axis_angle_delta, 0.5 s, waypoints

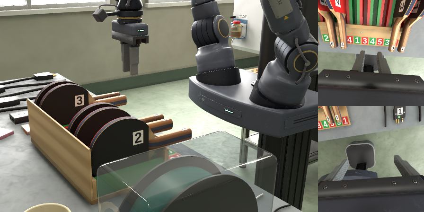R 396 -205 289, 0 0 -100, 0 -100 0, 110. L 519 44 205, 0 0 -100, 4 -100 0, 28. Camera 994 971 460, -49 -81 -33, -86 52 1

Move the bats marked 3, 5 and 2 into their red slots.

right position: 0.0 -0.1 0.0
left position: 2.9 -8.0 -6.4; rotation: -0.09 -0.23 0.97 0.9
